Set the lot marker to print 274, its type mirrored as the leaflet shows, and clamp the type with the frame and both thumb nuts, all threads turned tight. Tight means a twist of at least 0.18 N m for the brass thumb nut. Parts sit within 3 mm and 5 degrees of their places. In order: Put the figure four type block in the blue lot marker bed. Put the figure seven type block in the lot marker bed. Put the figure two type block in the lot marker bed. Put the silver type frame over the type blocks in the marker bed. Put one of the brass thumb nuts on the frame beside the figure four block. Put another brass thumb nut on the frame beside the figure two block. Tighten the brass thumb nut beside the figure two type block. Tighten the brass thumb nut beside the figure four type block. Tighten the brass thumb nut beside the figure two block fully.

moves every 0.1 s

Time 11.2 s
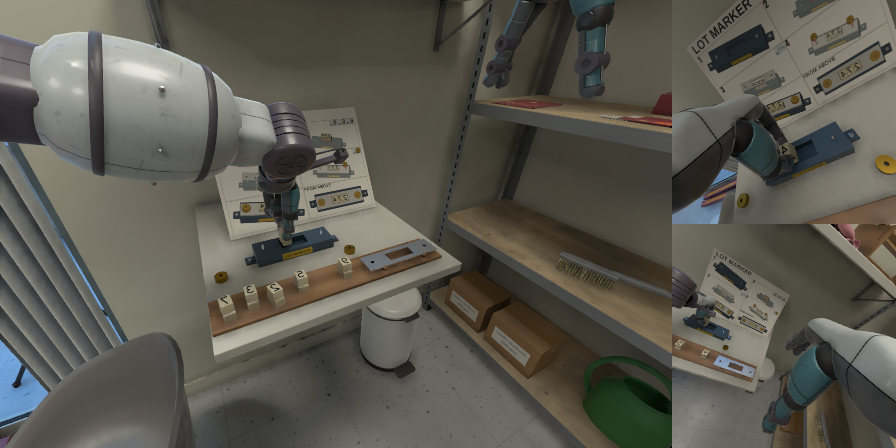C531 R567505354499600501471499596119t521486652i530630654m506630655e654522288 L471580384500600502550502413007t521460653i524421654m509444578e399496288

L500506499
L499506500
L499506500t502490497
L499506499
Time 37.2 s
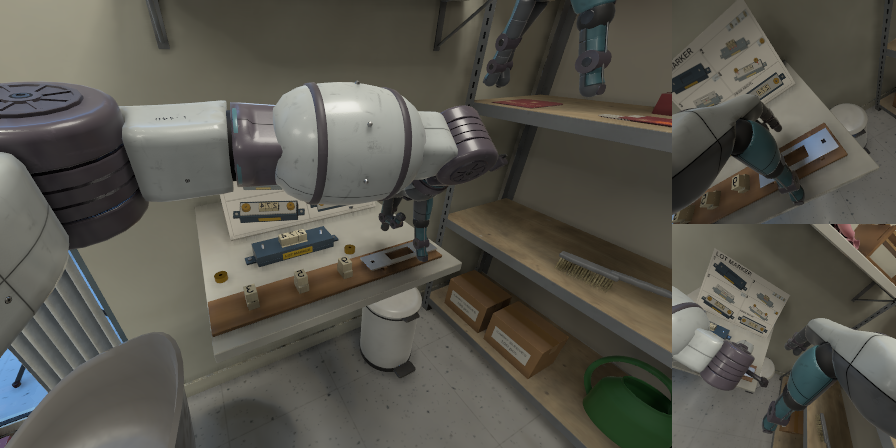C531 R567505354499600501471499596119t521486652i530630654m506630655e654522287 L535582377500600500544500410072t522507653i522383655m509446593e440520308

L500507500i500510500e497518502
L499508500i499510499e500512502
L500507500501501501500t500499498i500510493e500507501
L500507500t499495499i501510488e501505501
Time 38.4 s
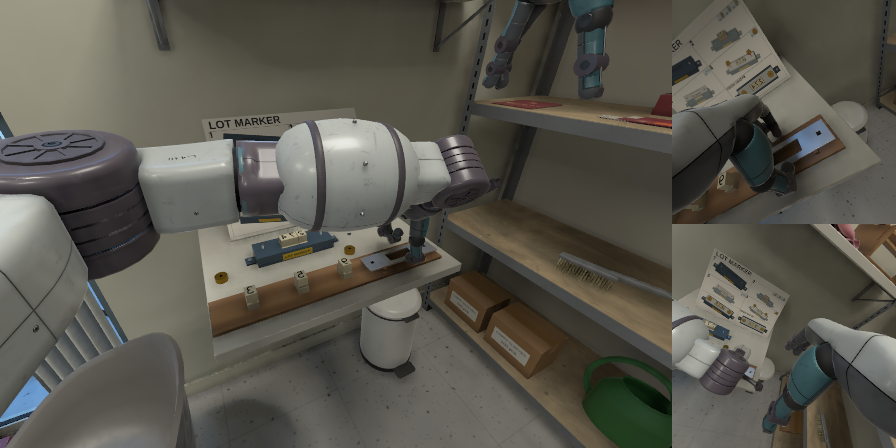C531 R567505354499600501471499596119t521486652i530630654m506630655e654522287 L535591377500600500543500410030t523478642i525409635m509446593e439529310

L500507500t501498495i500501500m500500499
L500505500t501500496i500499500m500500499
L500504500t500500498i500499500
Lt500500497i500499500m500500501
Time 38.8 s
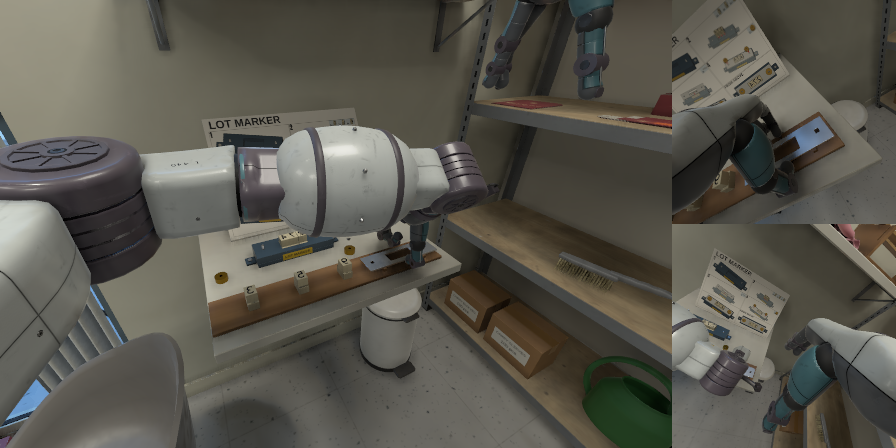C531 R567505354499600501471499596119t521486652i530630654m506630655e654522287 L535593377500600500543500410029t524477637i525408635m509446592e439531310

hold
hold
Lt500499499i500502500
Lt500496499i500505500
Lt500496500
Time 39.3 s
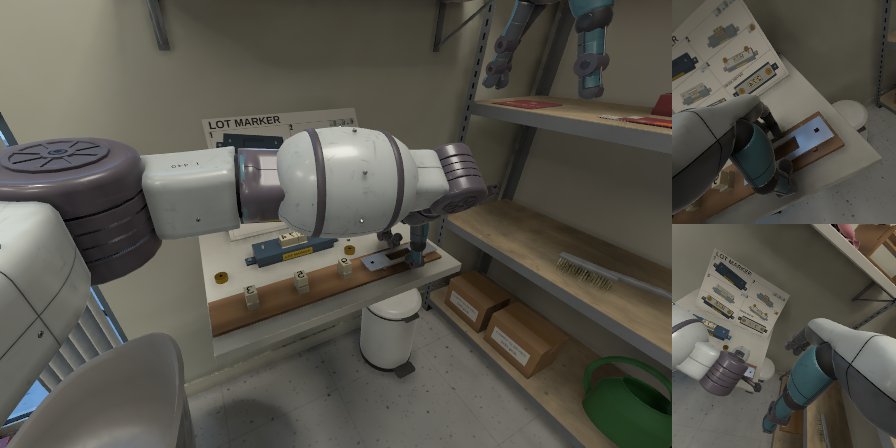C531 R567505354499600501471499596119t521486652i530630654m506630655e654522287 L535593377500600500543500410025t524474633i525411635m509446593e439531310

Lt501496500i501505500
Lt501496500i501505500
Lt501500500i500501500
Lt500498499i500503499m500500498
Lt500496498i500505498m500501496
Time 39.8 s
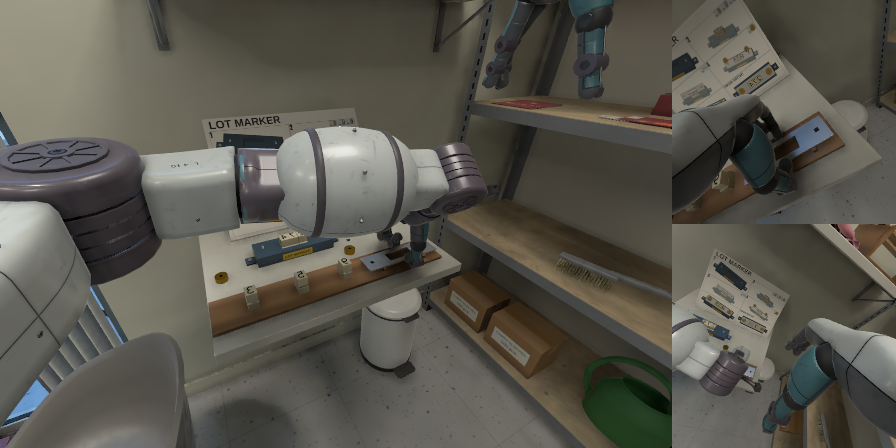C531 R567505354499600501471499596119t521486652i530630654m506630655e654522287 L535593377500600500543500410023t524473634i525413636m509446592e439531310

Lt500495498i501505498
Lt500494498i501507498m500500496
Lm500500496
Lm500500496
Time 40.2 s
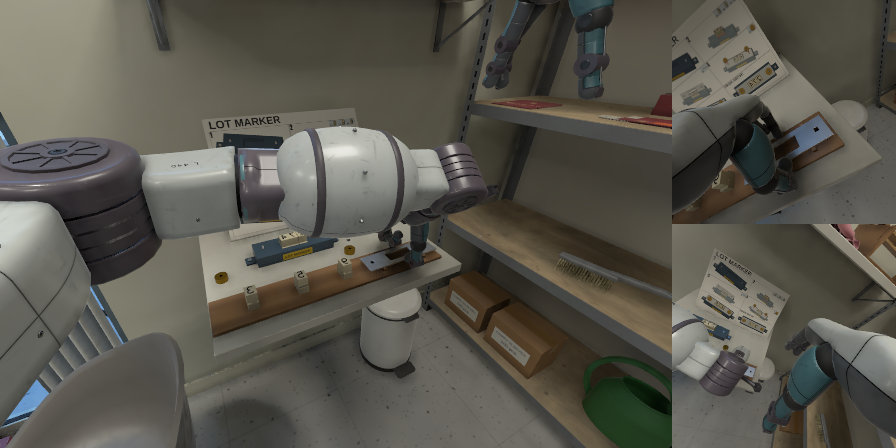C531 R567505354499600501471499596119t521486652i530630654m506630655e654522287 L535593377500600500543501410023t524472634i525413636m509446587e439531310

Lm500500496
hold
L500496500m500500496
L500488500
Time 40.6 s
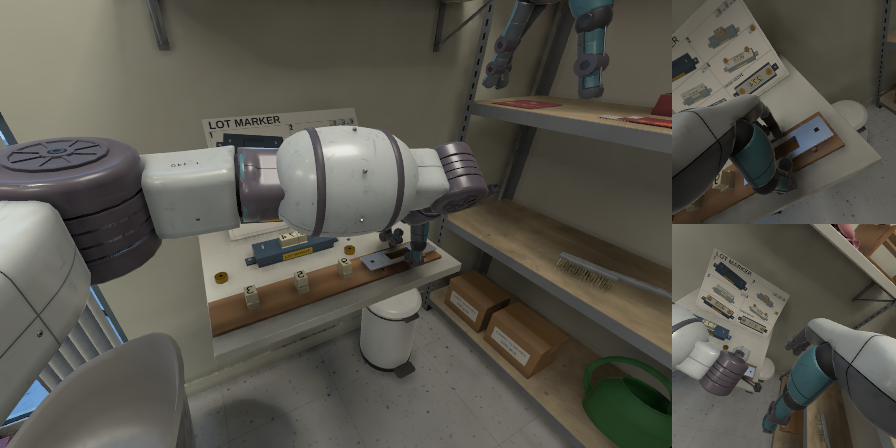C531 R567505354499600501471499596119t521486652i530630654m506630655e654522287 L535592377500600500543500410023t524472634i525413636m509446582e439531310

L497477500m500500497e496486498
L491468501m500499498e492482497
L478471503e481484495
L462483507m500498498e468491493
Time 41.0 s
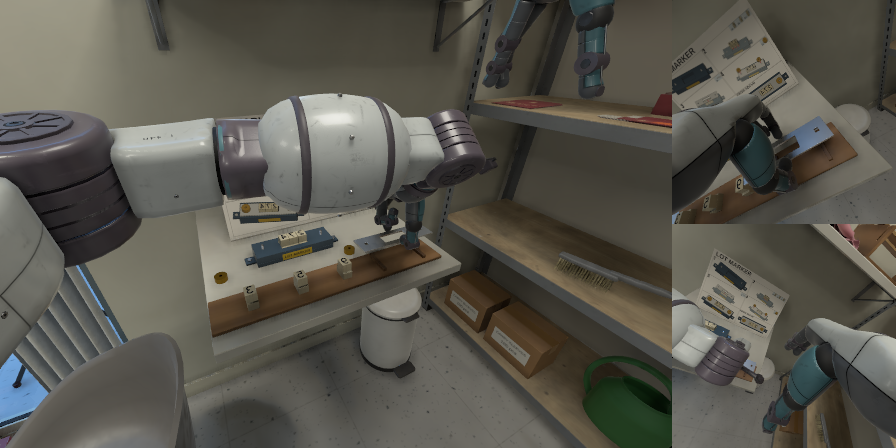C531 R567505354499600501471499596119t521486652i530630654m506630655e654522287 L531582377500600501543501410023t524472634i525413636m509445580e436525309

L450496509e459497491
L445501509e455501489
L446500508e455502487
L447499508e458500486
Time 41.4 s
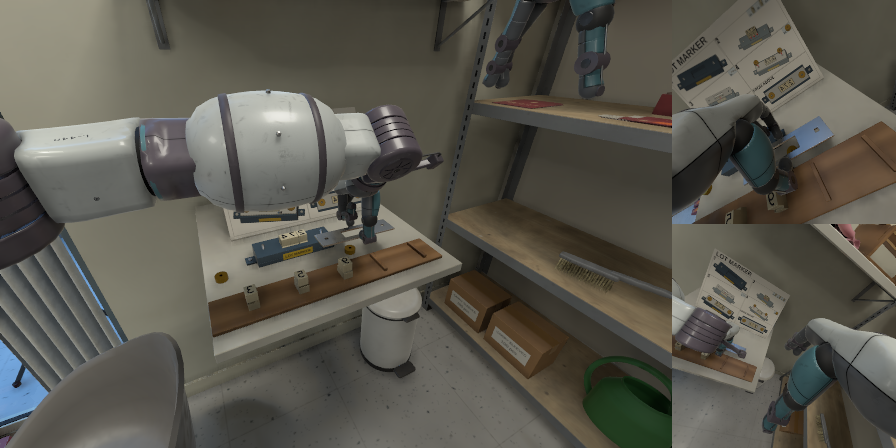C531 R567505354499600501471499596119t521486652i530630654m506630655e655522287 L511581381500600501543501410024t524472634i525413636m509444578e419524304

L447499509e460500485
L447500508e461502484
L450500508e466502485
L455500508e468501484
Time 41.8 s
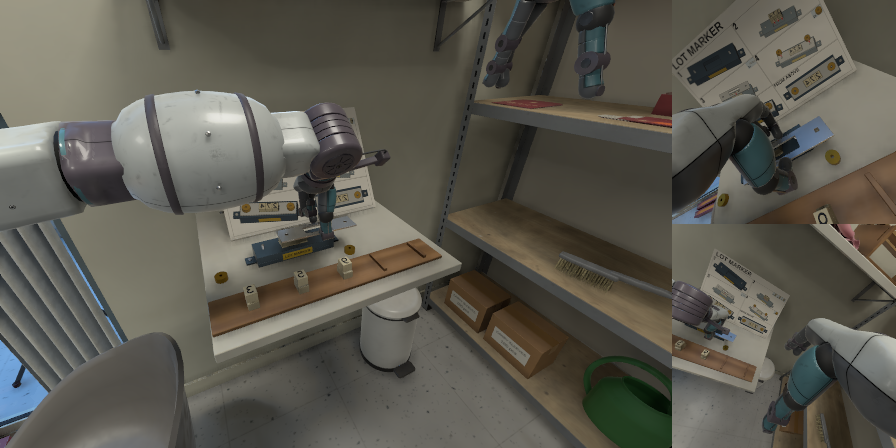C531 R567505354499600501471499596119t521486652i530630654m506630655e655522287 L487581385500600500543501410024t524472634i525413636m509444578e403525298

L463501506e475502487
L469502505e480501489
L478506503
L487509502
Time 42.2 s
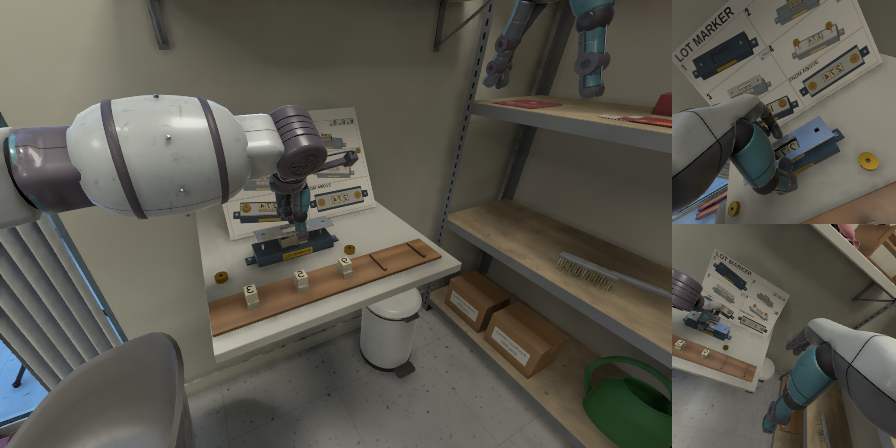C531 R567505354499600501471499596119t521486652i530630654m506630655e654522287 L476583386500600500543500410024t524472634i525413636m509444578e394526294

L495509501
hold
hold
hold
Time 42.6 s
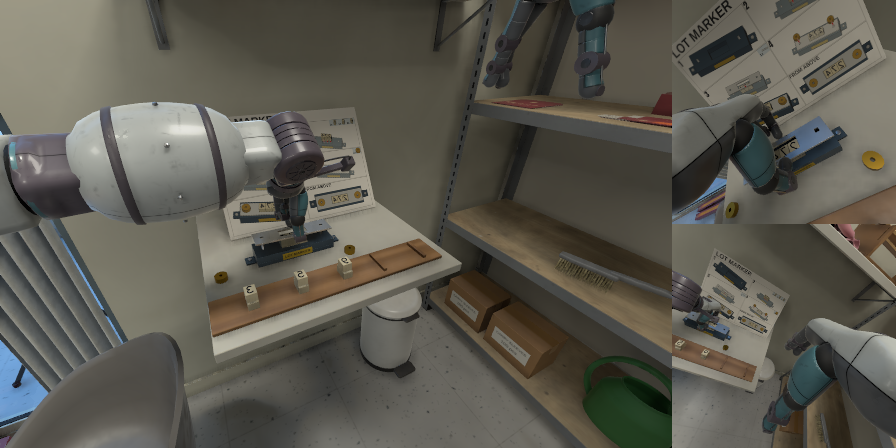C531 R567505354499600501471499596119t521486652i530630654m506630655e654522287 L475584387500600500543501410024t524472634i525413636m509444578e393527293

L500500499
hold
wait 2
L500501500501501500500
L499503499502501498500
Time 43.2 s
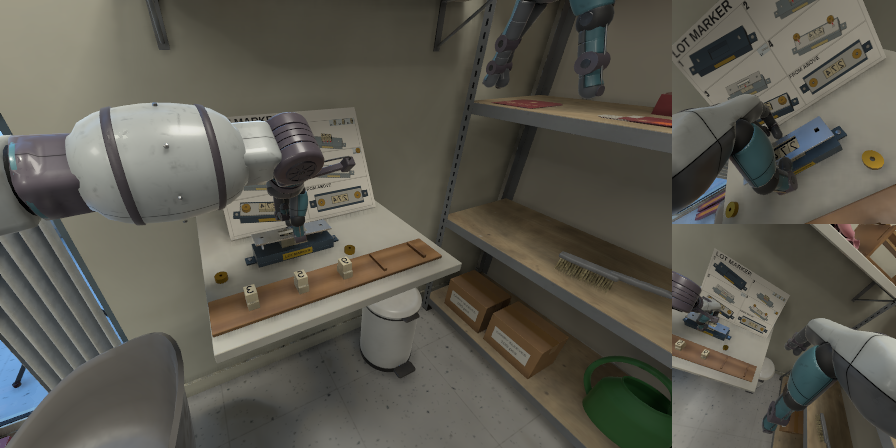C531 R567505354499600501471499596119t521486652i530630654m506630655e654522287 L475585386500600501543501410024t524472634i525413636m509444578e393527293

L499506499502501497500
L499506500
L500506500
L500506500
